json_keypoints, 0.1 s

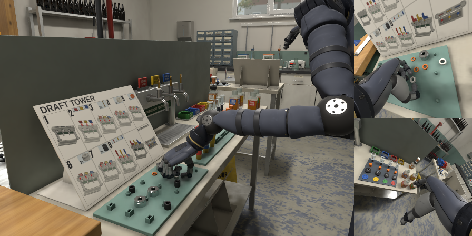R 419 -379 1226, 0 0 -100, 100 0 0, 96, tips 15 -12 123, 21 106 124, 4 106 125, -13 107 122, -28 104 102. L 302 562 826, 5 -4 -100, -62 -78 0, 15, tips 17 -26 107, 17 -68 108, 7 -44 74, -10 -40 66, -22 -39 60. Base. Camera -282 1059 1233, 73 -63 -26, -65 -76 0
{"right": {"points": [419.5, -379.3, 1346.2, 361.4, -379.3, 1226.2, 477.4, -379.3, 1226.1], "thumb": [15.0, -12.0, 123.1], "index": [21.1, 105.6, 124.2], "middle": [4.0, 106.3, 125.3], "ring": [-12.5, 106.7, 121.6], "little": [-28.1, 104.4, 102.2]}, "left": {"points": [295.9, 567.0, 946.0, 290.8, 548.2, 826.3, 312.7, 575.8, 826.2], "thumb": [17.2, -25.8, 106.9], "index": [17.2, -68.2, 107.9], "middle": [6.5, -43.9, 74.5], "ring": [-10.1, -39.9, 65.8], "little": [-21.7, -38.7, 59.7]}, "base": [0.0, 0.0, 0.000]}

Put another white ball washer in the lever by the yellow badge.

{"right": {"points": [419.7, -379.4, 1346.1, 361.6, -379.4, 1226.1, 477.6, -379.4, 1226.0]}, "left": {"points": [295.6, 566.8, 945.3, 292.1, 549.8, 825.6, 310.9, 573.7, 825.6], "thumb": [17.2, -30.8, 106.8], "index": [17.2, -64.2, 107.9], "middle": [6.5, -44.0, 73.7], "ring": [-10.2, -39.8, 65.8], "little": [-21.5, -38.7, 59.7]}, "base": [0.0, 0.1, 0.000]}
